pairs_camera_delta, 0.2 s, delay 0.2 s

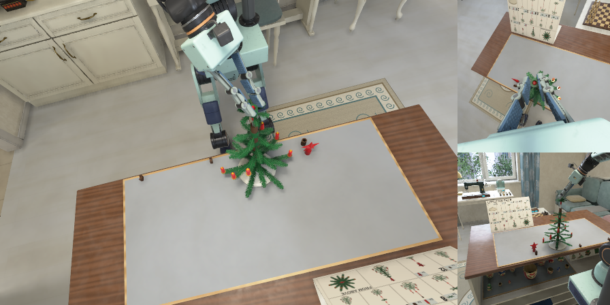R 51 -109 534, 54 65 53, -63 73 -25, 19. Camera 849, -13 -43 -90

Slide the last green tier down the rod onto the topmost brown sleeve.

position x=+5 y=+20 z=+44 rotation rx=+0.0 ry=+0.0 rz=+0.1 grip=-19
